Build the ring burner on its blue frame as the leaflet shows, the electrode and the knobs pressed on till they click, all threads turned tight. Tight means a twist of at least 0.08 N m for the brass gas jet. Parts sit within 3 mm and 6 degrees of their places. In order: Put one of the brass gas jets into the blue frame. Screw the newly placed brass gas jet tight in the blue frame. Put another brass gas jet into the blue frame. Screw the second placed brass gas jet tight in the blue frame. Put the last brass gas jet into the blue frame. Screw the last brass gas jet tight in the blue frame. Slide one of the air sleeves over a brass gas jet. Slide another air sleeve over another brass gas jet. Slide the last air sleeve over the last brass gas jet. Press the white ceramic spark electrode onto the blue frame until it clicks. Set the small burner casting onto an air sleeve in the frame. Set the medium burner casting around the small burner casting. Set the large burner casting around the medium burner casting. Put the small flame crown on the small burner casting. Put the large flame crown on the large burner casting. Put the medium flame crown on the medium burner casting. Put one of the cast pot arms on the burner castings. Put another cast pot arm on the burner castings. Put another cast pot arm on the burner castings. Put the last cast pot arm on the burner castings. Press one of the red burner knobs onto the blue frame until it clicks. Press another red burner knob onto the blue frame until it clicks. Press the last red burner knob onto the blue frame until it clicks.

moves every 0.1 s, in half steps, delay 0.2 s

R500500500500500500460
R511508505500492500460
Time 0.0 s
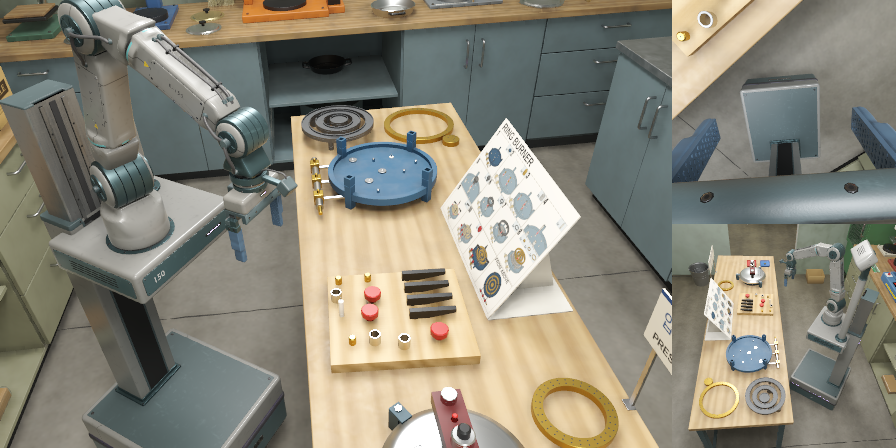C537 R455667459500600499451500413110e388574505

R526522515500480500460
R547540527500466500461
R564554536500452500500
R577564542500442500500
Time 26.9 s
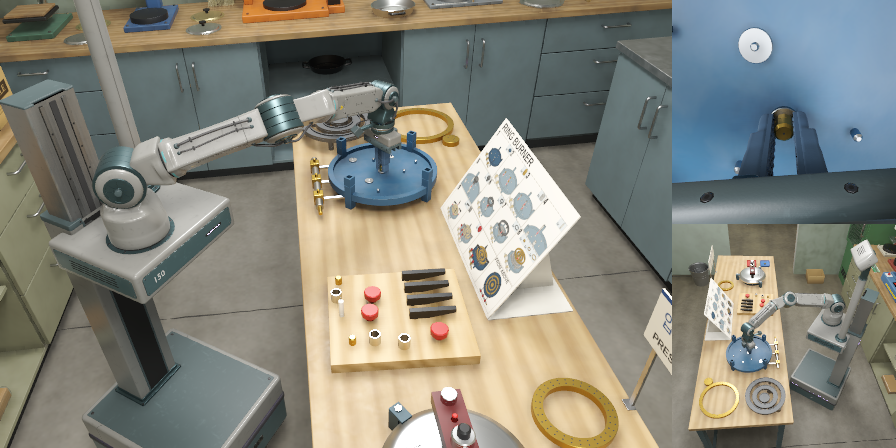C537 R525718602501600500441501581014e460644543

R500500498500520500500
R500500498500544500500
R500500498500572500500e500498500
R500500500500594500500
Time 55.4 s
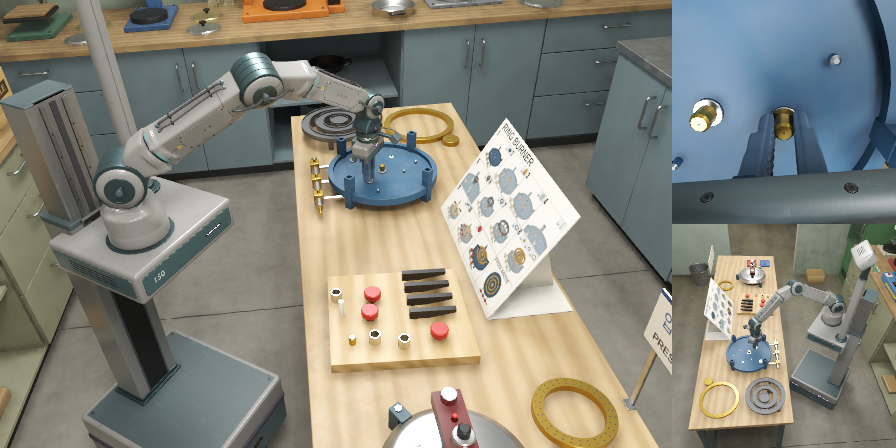C537 R514717589501600501452501412015e451620541

R502498500502536500500
R500500498502508500500
R498500500500478500500
R498500500498452500500
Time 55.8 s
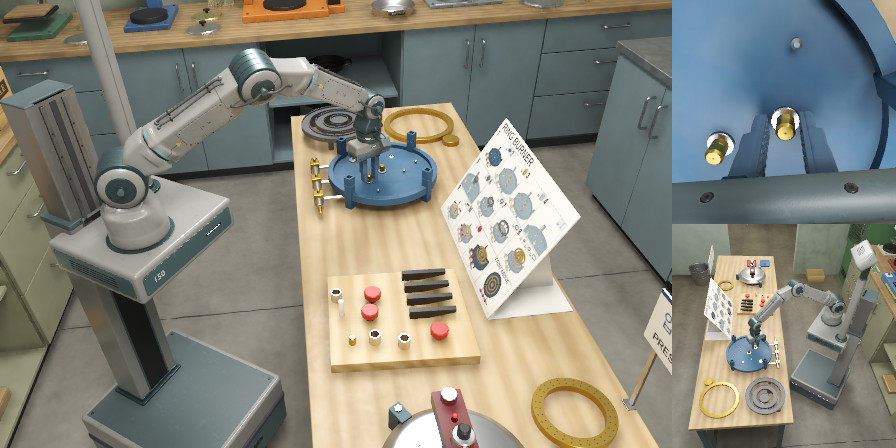C537 R515717589501600501415502447025e450619544

R500500500500422500500
R500500498500398498500
R500500498500388498500
R500500500500386500500
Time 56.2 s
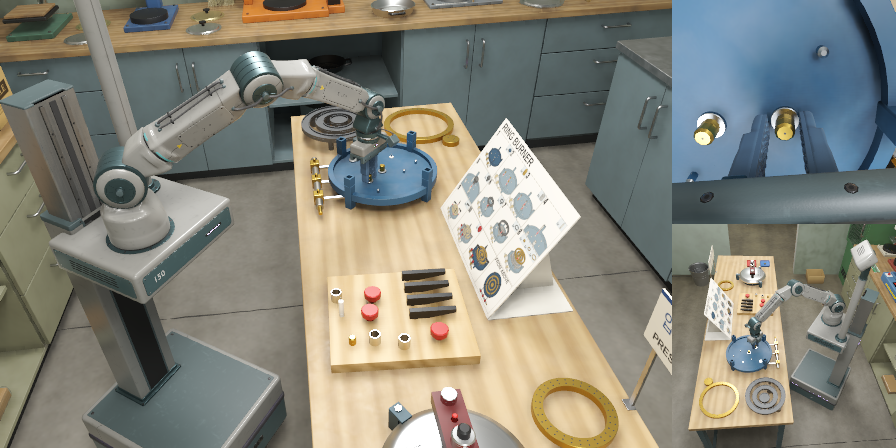C537 R514717590501600501444501417025e451620542

R500500500500384500500
R500500500500384500500e515520472
R498500500498386498500
R500500500500386498500
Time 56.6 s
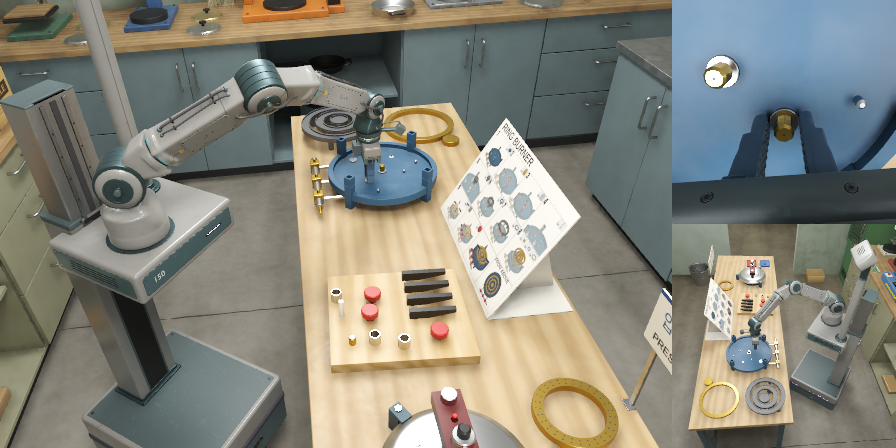C537 R514717589501600501523501403025e453622537

R500498500500386498500
R500500498500386500500
R500500500498384500500e514526476
R500500500500384500500
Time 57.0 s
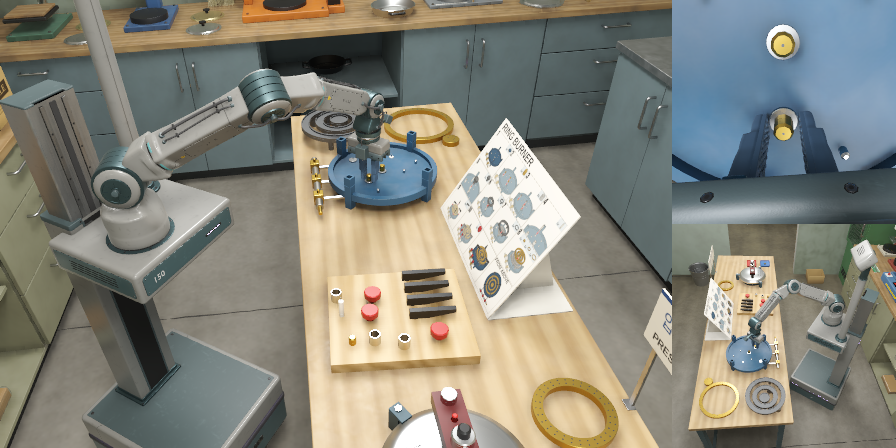C537 R514717589502600501587499451025e455626532

R500500498500386498500
R500500498500386498500
R498500502500386498500
R500500500500386500500
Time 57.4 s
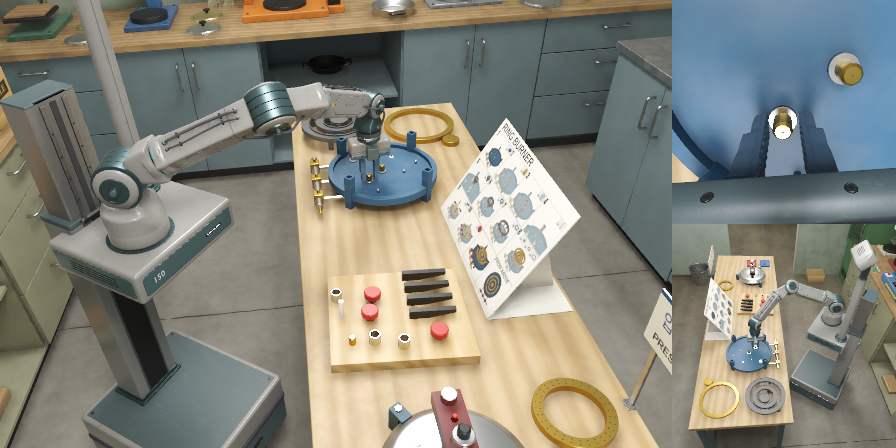C537 R515717589501600501595498531025e458630527

R500500498500384500500e510524483
R500500500500384498500
R500500500500386498500
R500500500498386498500e507522489
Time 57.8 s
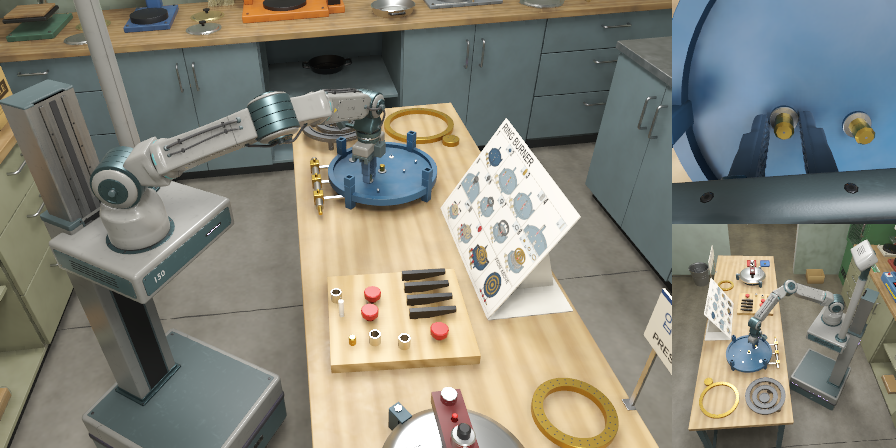C537 R514717589501600501541499591025e460634524

R500500500500384500500
R500500500500388500500
R500498500500408498500
R498500500500434498500
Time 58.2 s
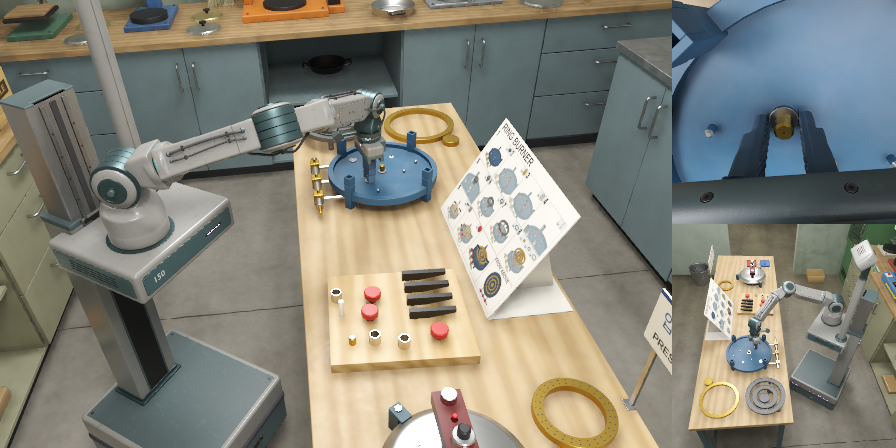C537 R515717589501600501461500592025e461639522

R500500500500464500500
hold
R498500500500498500500
R498500500
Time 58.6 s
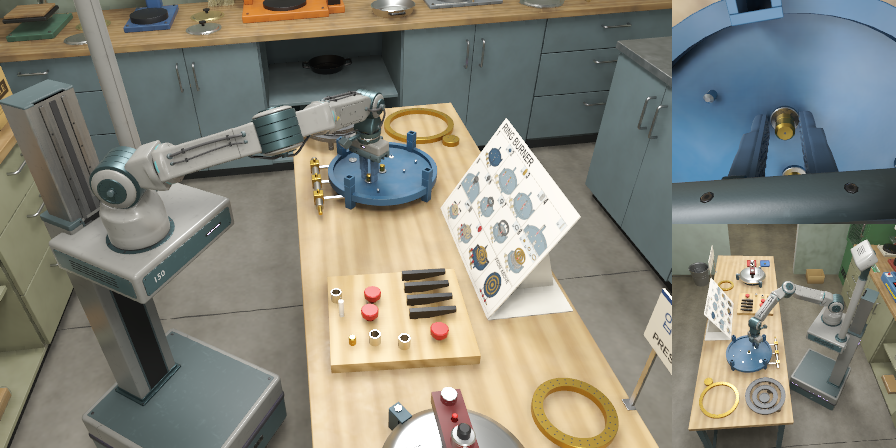C537 R515717589501600501427500569025e462640521

R500498498500500500475
hold
hold
R500500500
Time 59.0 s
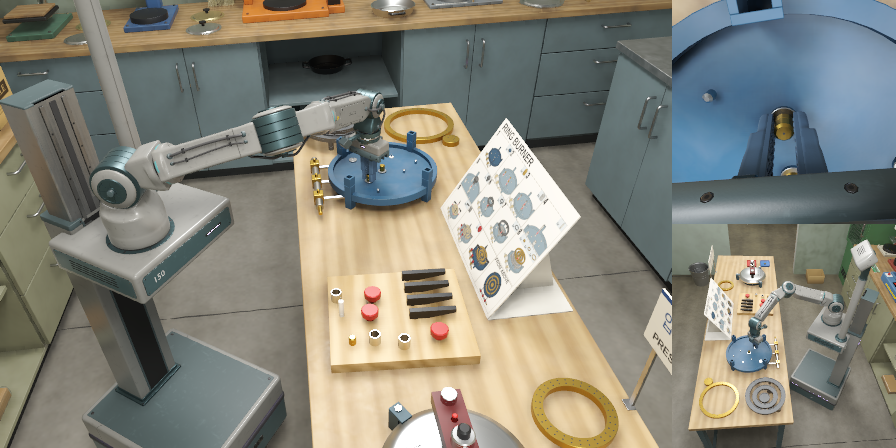C537 R514718589501600501427500568015e462640521

R500500500500504500500
R500500500500522500500e502506500
R500500500500544500500
R500500500500572500500
R500500500500594500500
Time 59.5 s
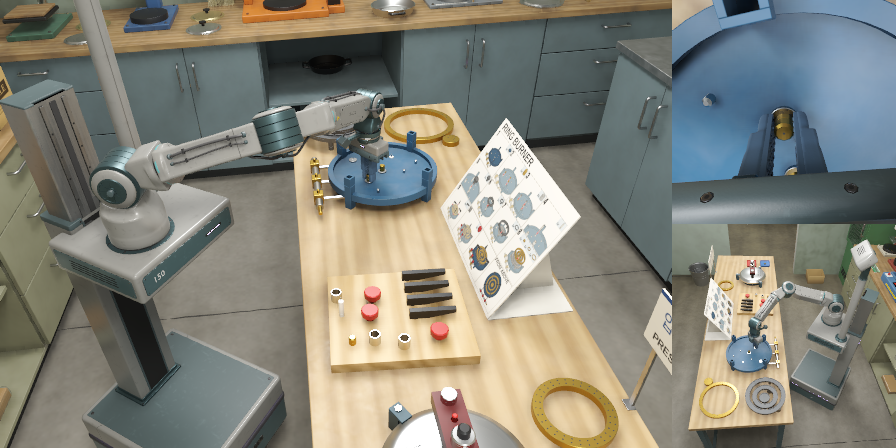C537 R514718589501600501434500576015e462640521

R500500500502604502500
R500500500502606502500e495484507
R500500500500606502500
R500500500500606500500
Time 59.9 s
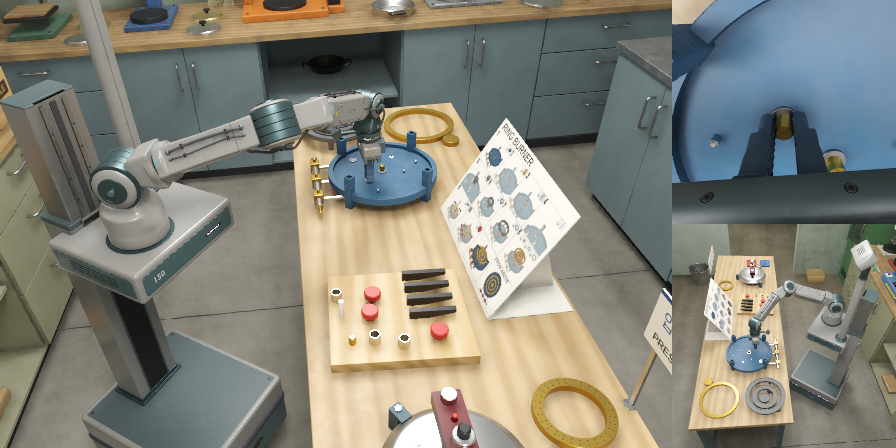C537 R514718589501600501495499600015e461637522

R500500500500606500500e493484511
R500500500500608500500
R500500500502608500500
R500500500500606500500
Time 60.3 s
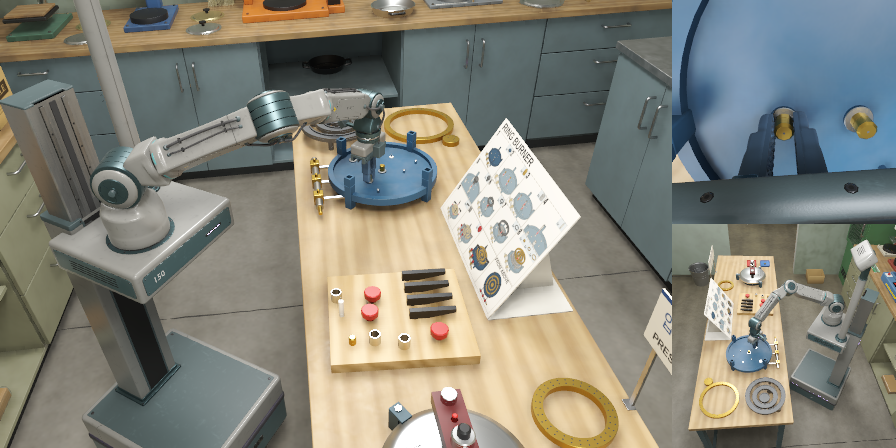C537 R514718589501600500566499575015e459634525

R500500500502606502500
R500500500502606502500e493484513
R500500500500606500500
R500500500500606500500
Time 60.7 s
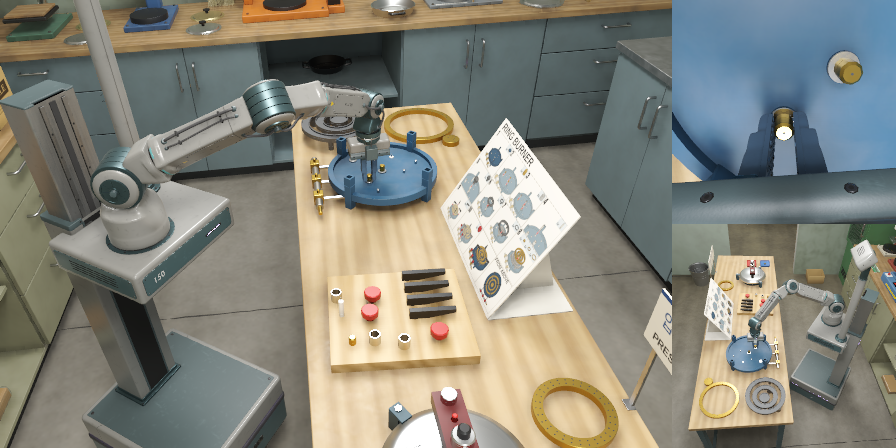C537 R514718589501600501600499508015e457629528

R500500500500606502500e491486515
R500500500500606502500
R500500500500606500500
R500500500502608500500
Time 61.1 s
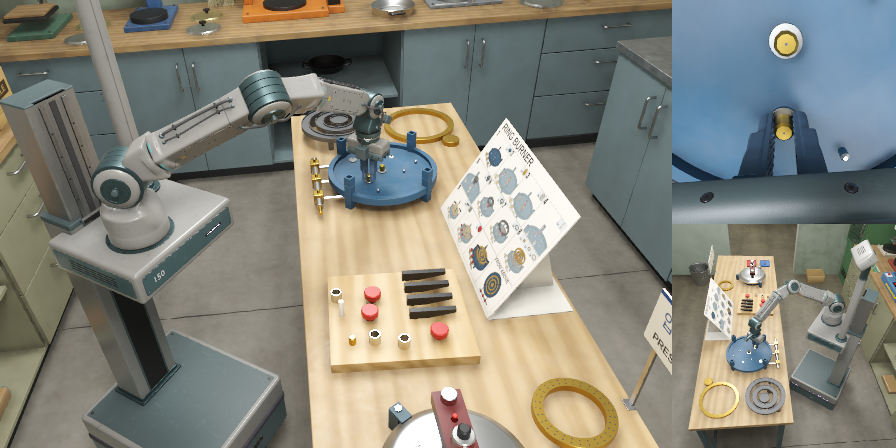C537 R514718589501600501583499445015e456626532

R500500500502608502500
R500500500500606502500e490490519
R500500500500606500500
R500500500502602500500
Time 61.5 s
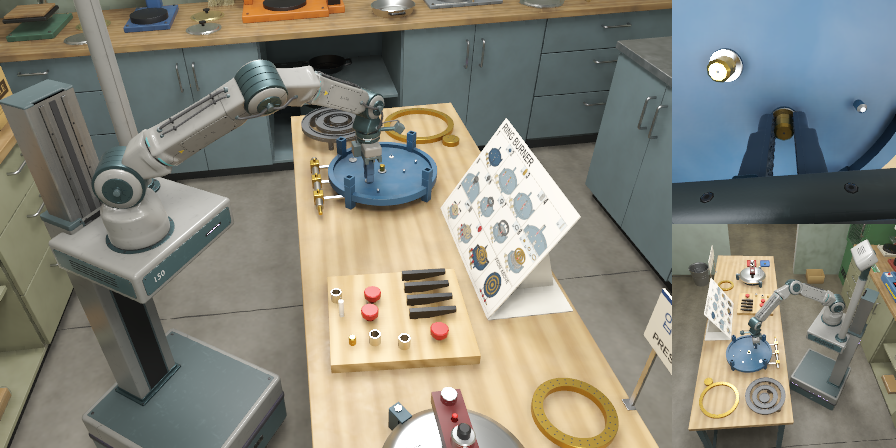C537 R514718589501600501521500402015e453622536

R500498500500586502500
R500498500500564502500
R500498500500536500500
hold
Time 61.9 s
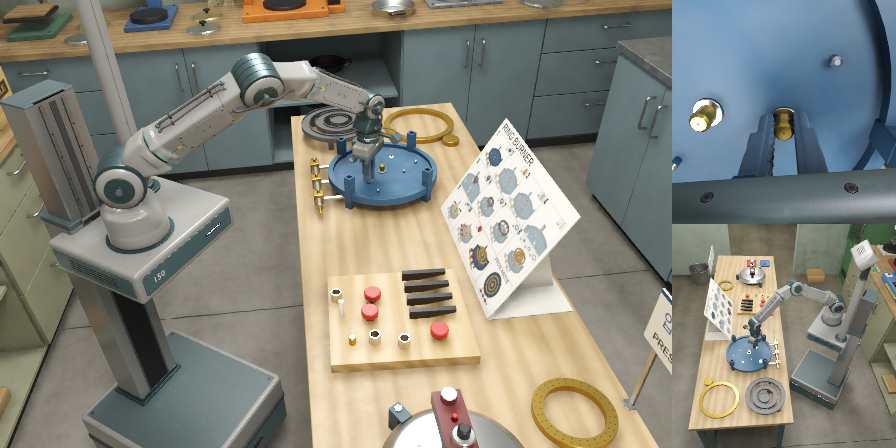C537 R514717589501600500448501414015e451620541

hold
hold
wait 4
R500498500500540500500
R500498500502574500500e493494513
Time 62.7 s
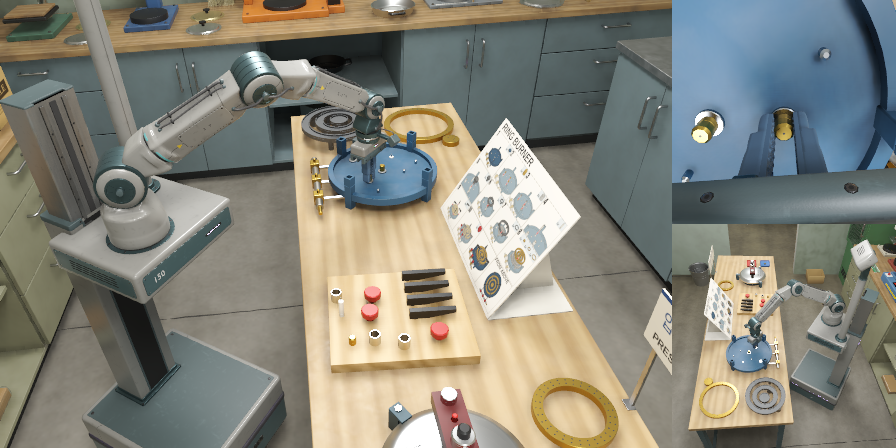C537 R514717589501600500440501420015e451620542

R500498500502560500500
R500498500500526500500
hold
hold
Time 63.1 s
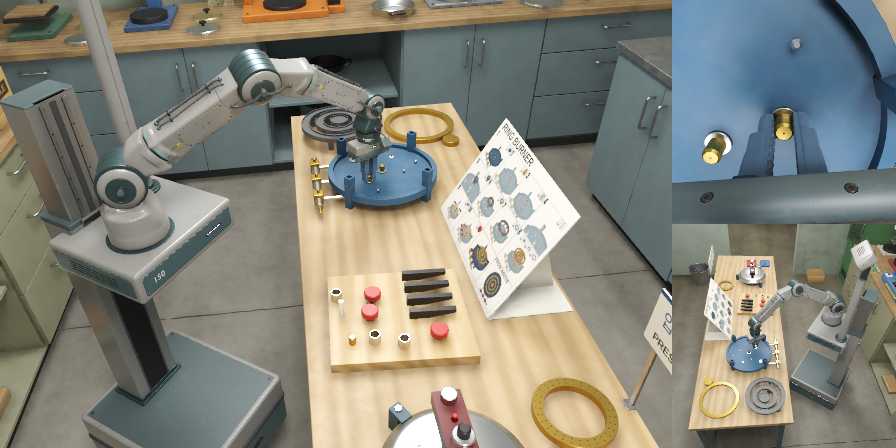C537 R514717589501600501416501446015e450619544

R500498500500502500510
hold
hold
hold
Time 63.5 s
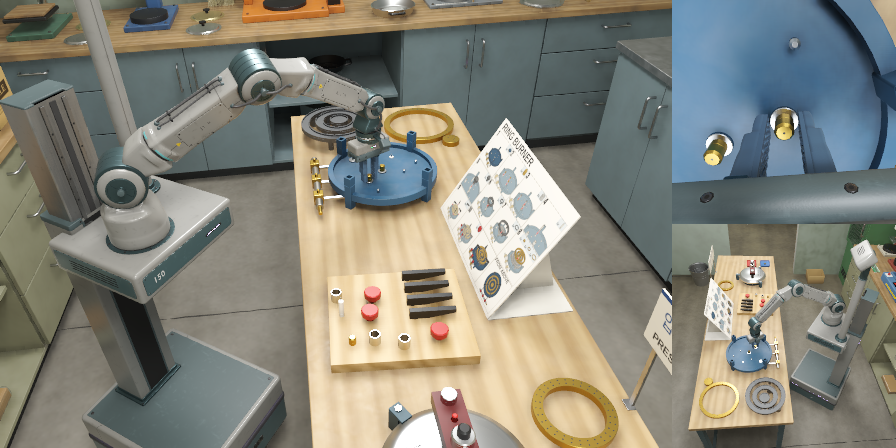C537 R514717589501600501415501447023e449619544

hold
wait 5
R500476500
R500448498
R500426496
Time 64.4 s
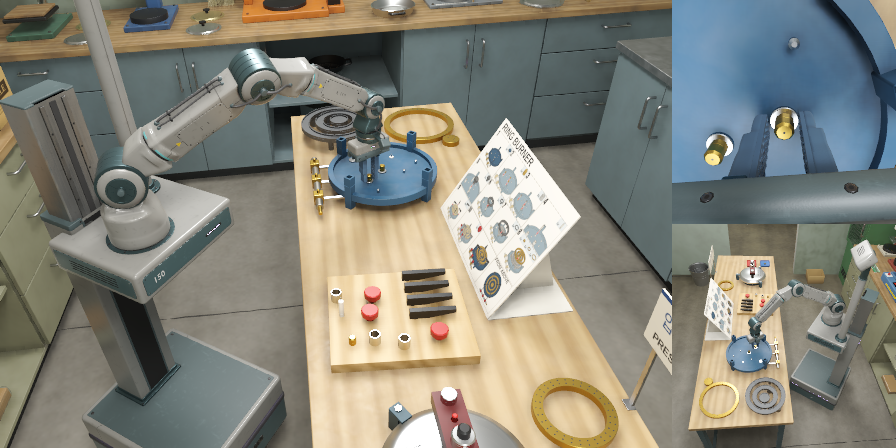C537 R514717589501600500415501447025e449619544

R497422490502498500506
R497440468500490500500
R495464446500484500500
R494484442500484500500
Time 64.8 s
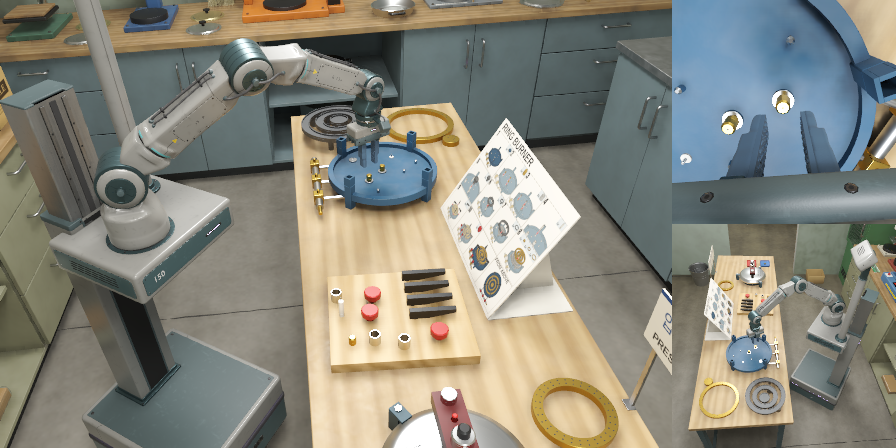C537 R514702588501600501416502446031e446613543

R495492448500488500500
R493496448500488500500
R494500438500484500500e494484456
R491502412498478500500e492480441
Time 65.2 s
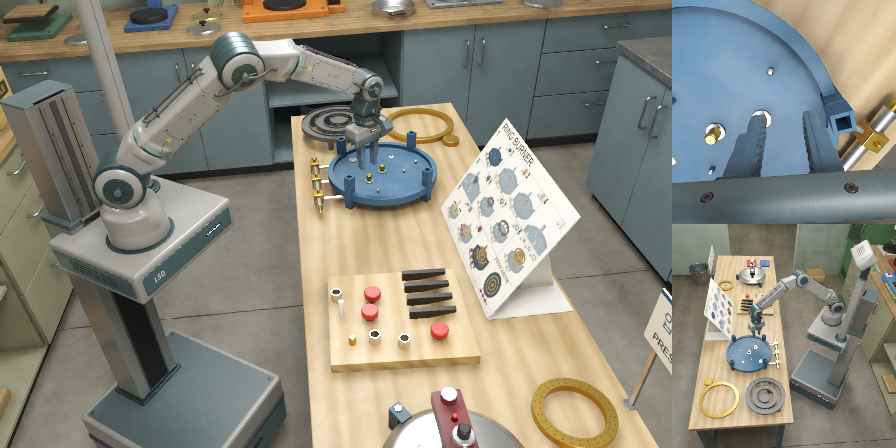C537 R513699577501600501422502438031e443607535

R489504391498470500500
R487504375500466500500
R486506367500466502500
R486506365500464502500
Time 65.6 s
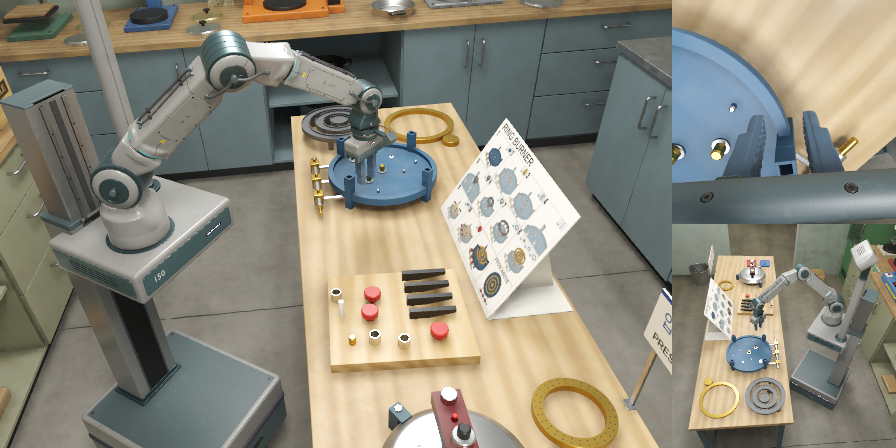C537 R511700557502600500434501424031e441602524

R486504365500464500500
R486504365500464500500
R486504365498464500500
R486506365498464500500e474502424
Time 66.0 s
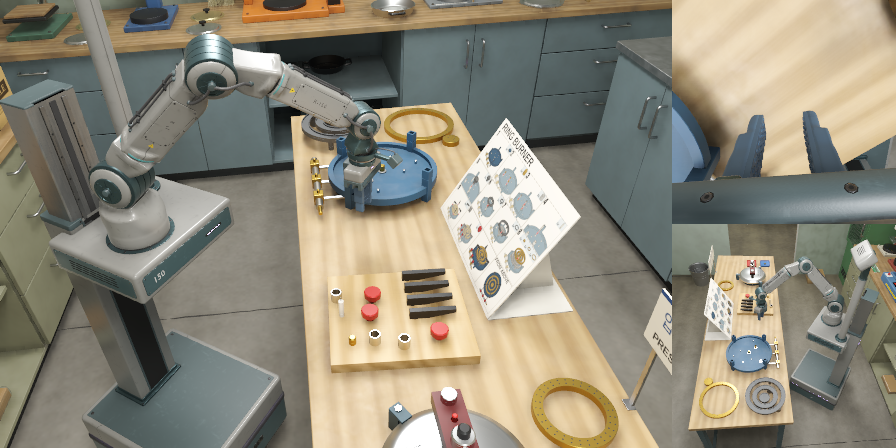C537 R508701529501600501456501410031e436598507

R486506367500464500500
R486506365500464500500
R486504365500464500500
R486506365498464500500
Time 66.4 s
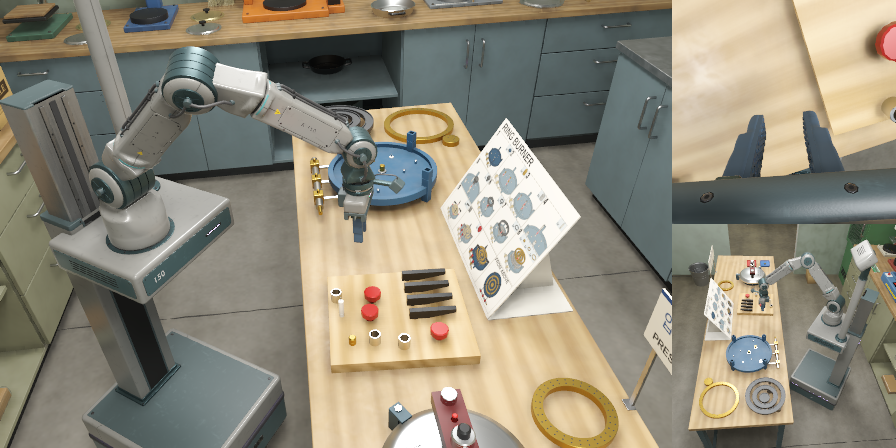C537 R505702504501600500477500403031e430598492

R486506365498464500500
R486506365500464500500
R486506367500464500500e477532430
R487514373498466500500e481540432
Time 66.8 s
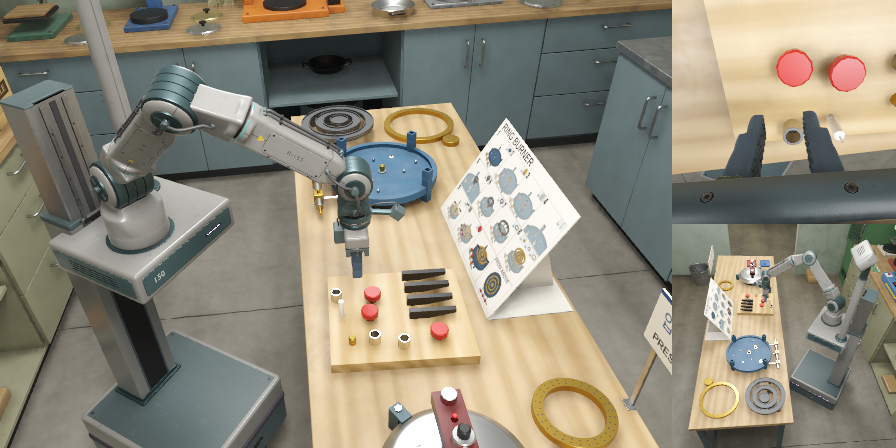C537 R501703472501600500507500400031e425601478

R488524385498470500500e486542441
R491534412500476500500
R494536440500484500500
R497524472
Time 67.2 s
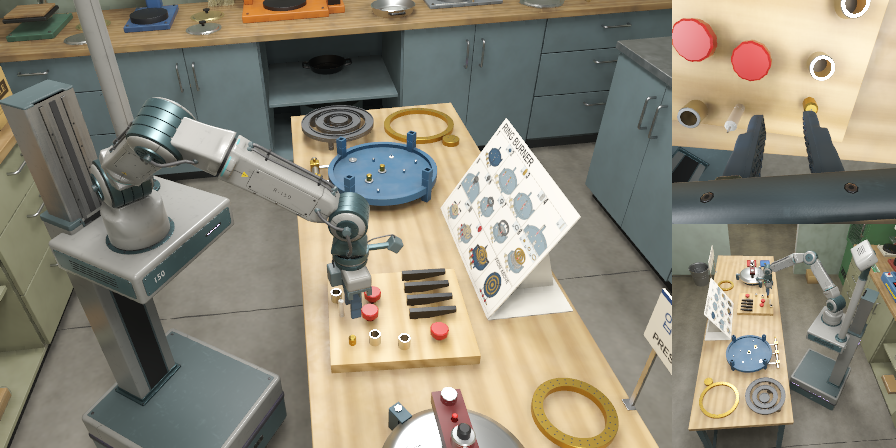C537 R499706449500600499527499404031e421609464

hold
hold
R500500502
hold
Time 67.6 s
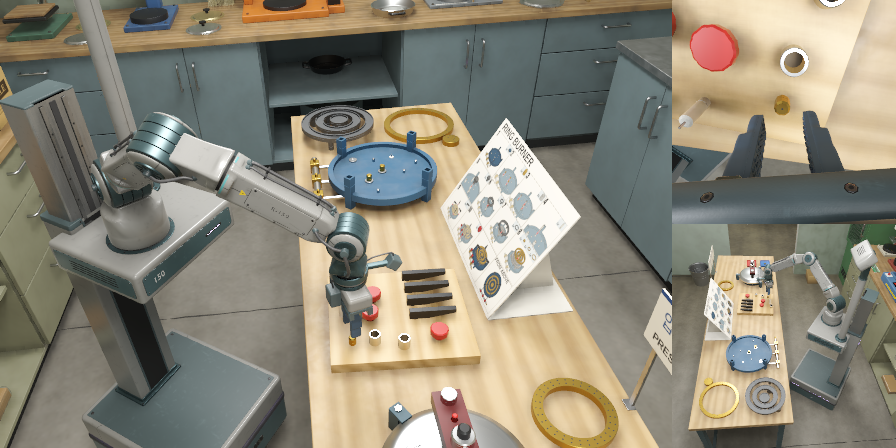C537 R498711441500600500534500406031e421614460

hold
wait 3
R500512502
R500524502
R500538502500498500500
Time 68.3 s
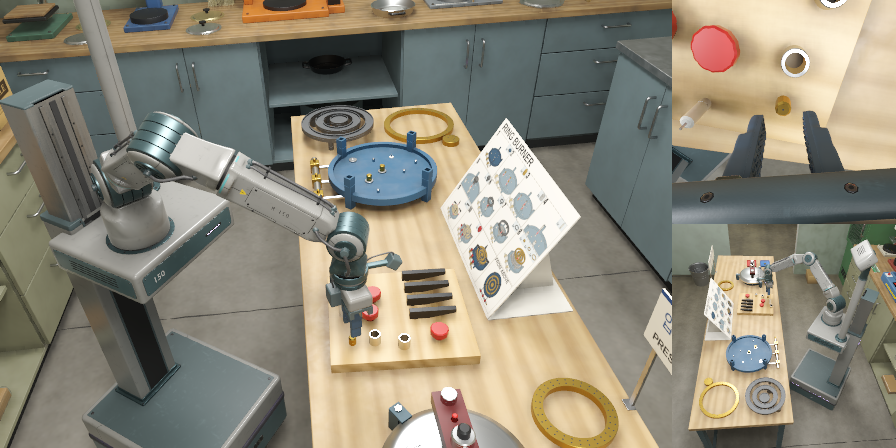C537 R498711441500600499534499406031e421614460

R500542500
R500536500
R500526500
R498516500
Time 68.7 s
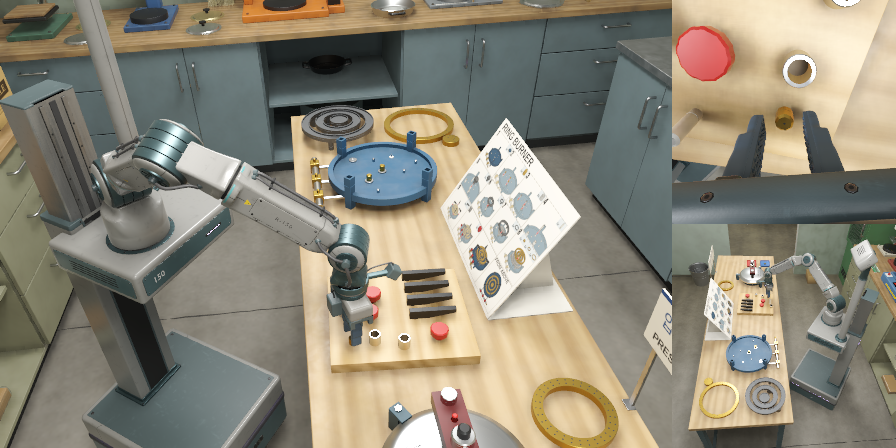C537 R498719442500600499535499406031e423617459

R500508500
hold
R500500500
R500500500500500500469
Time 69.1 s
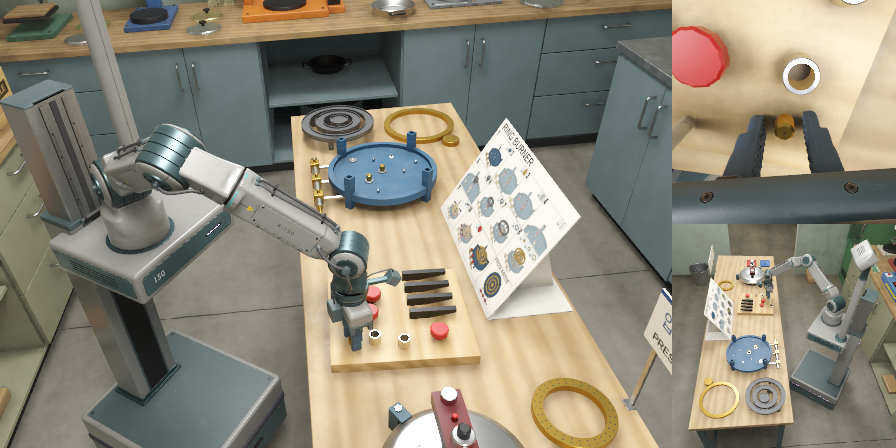C537 R498722442500600499535499406031e424619458

hold
hold
hold
hold
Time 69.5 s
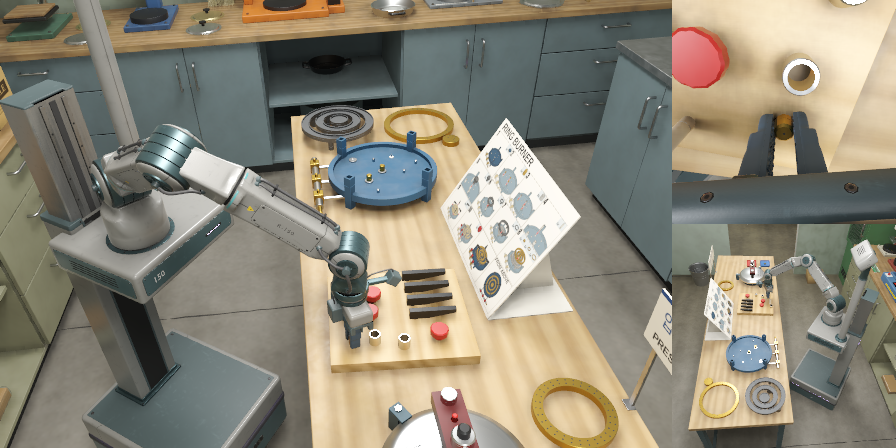C537 R498722442500600499535499406015e424619458

hold
R500474500
R500446504500498500500
R501428526500484500500
R499430550500470500500
R501444566500460500500
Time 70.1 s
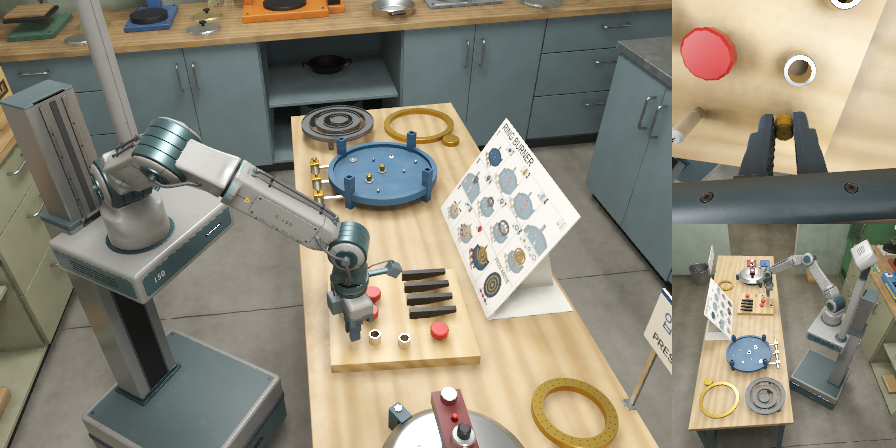C537 R498715442501600499536499407015e423616459

R501458568500460500500
R501478550500470500500
R499490534500478500500e496494502
R501496552500468500500
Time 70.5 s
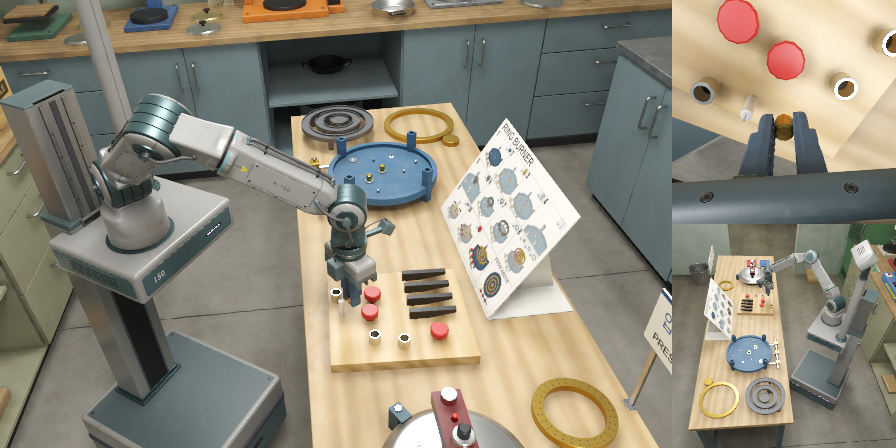C537 R498705454501600499557499418015e420608464

R501496584500448500500
R504492618500430500500
R504492634500420500500
R504492640500416502500
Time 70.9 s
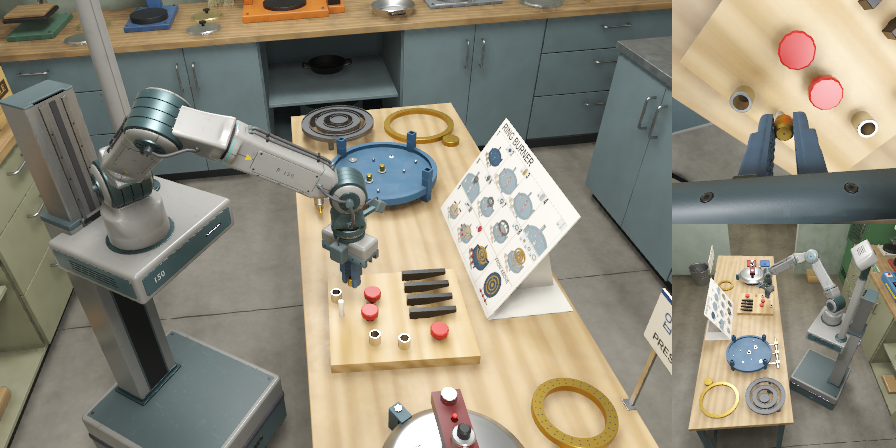C537 R499703469501600499580499441015e419605466

R502492640500414502500e527504525
R502492640502414500500e531508525
R502494639502416500500e537512528
R504492640500416500500e544516536
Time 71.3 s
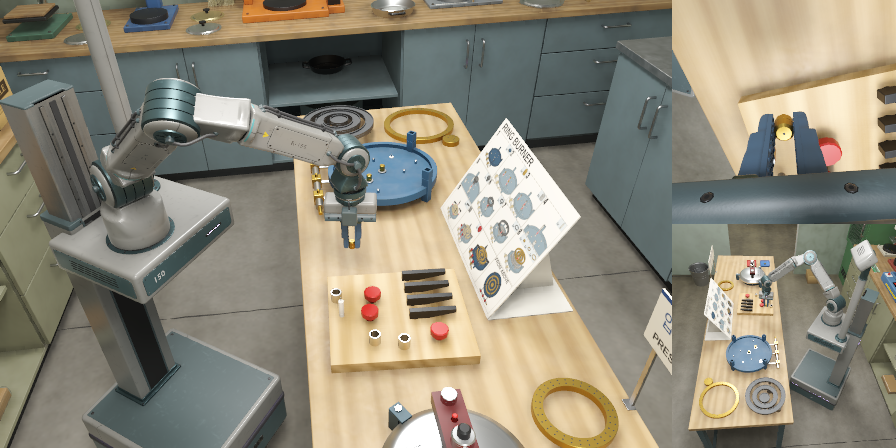C537 R500701499500600499600500498015e424604473

R502492642500414500500
R502492640500414500500
R502492640502416500500
R504492640502416500500
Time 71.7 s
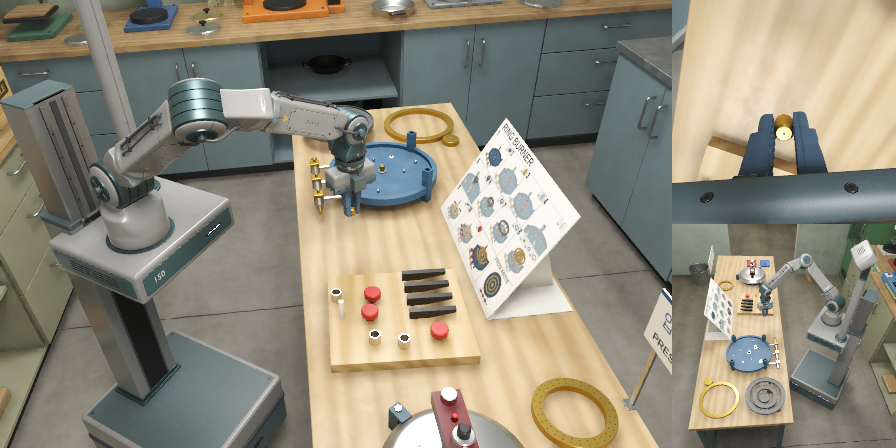C537 R501700528501600499582500557015e433607480

R504492640500416500500
R502492640500414500500e556542573
R502492640500414498500e552546579
R504492638502416500500
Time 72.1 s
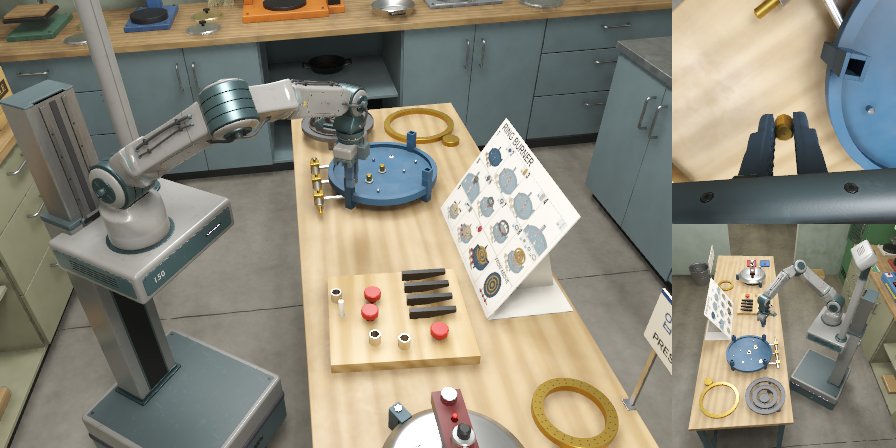C537 R502698558501600499535500594015e444613493

R502492640502416500500
R502494640500414500500
R502494639500414498500
R503494632502418498500
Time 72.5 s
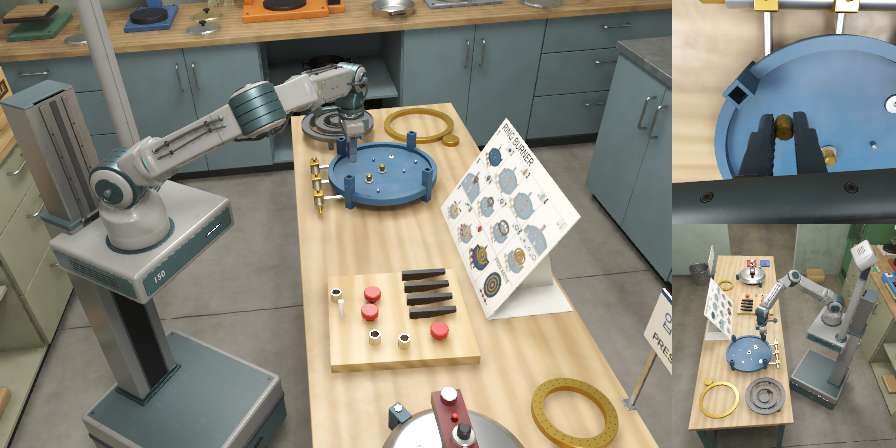C537 R502697583500600500481500598015e454623511

R502500620502426500500
R501524592500444500500e503550586
R500550560500462498500e506550558
R503564528502482498500
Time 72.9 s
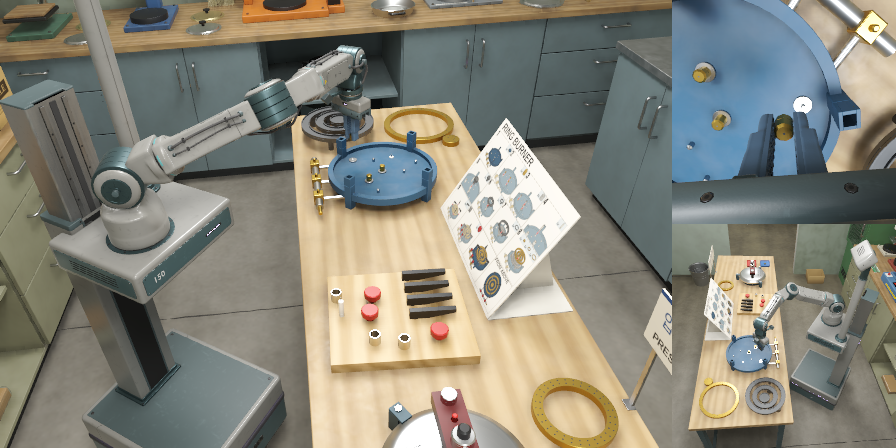C537 R503696614500600500426500567015e458632536

R501560508502494500500
R500538500
R500514498
hold
